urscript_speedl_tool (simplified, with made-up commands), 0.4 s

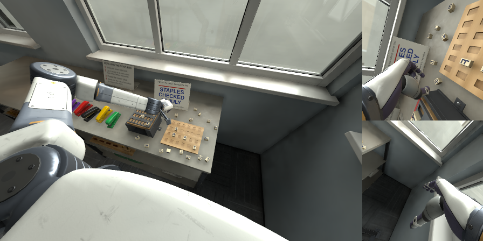R 548 371 23, 0 100 0, 38 0 93, 96, tips 15 -12 123, 21 106 124, 4 106 125, -13 107 122, -28 104 102. L -104 595 506, -27 93 26, -69 0 -72, 17, tips 15 -24 124, 15 -69 126, 6 -43 74, -10 -40 66, -21 -39 59. Base. Head 22 53. Camera 674, 0 80 60, 100 0 0

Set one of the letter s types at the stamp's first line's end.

right: speedl(in_tool([0.000, 0.000, 0.000, 0.00, 0.00, 0.00]), a=5)
right: rq_move(0)
right: set_thumb([0.000, 0.000, 0.000])
right: set_index([0.000, 0.000, 0.000])
right: set_middle([0.000, 0.000, 0.000])
right: set_ring([0.000, 0.000, 0.000])
right: set_little([0.000, 0.000, 0.000])
left: speedl(in_tool([0.022, -0.005, 0.044, 0.03, -0.06, 0.07]), a=5)
left: rq_move(210)
left: set_thumb([0.000, 0.000, 0.000])
left: set_index([0.000, 0.000, 0.000])
left: set_middle([0.000, 0.000, 0.000])
left: set_ring([0.000, 0.000, 0.000])
left: set_little([0.000, 0.000, 0.000])
set_base([0.000, 0.000, 0.000])
set_head([0.00, 0.00])
